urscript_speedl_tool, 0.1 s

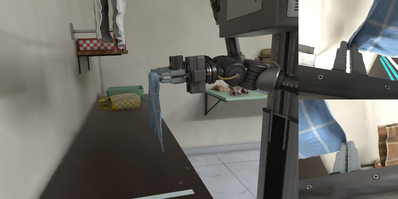R 16 65 852, -99 6 -13, -6 -100 0, 2. L 44 66 634, -99 6 -13, 6 100 1, 8. Base. Camera 1162, -1 20 98, 100 4 0

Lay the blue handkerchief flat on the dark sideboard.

speedl(in_tool([-0.020, -0.031, 0.103, 0.28, 0.00, 0.00]), a=5) # right
rq_move(248) # right
speedl(in_tool([0.020, 0.028, 0.100, -0.27, 0.00, 0.01]), a=5) # left
rq_move(242) # left
set_base([0.000, 0.000, 0.00])
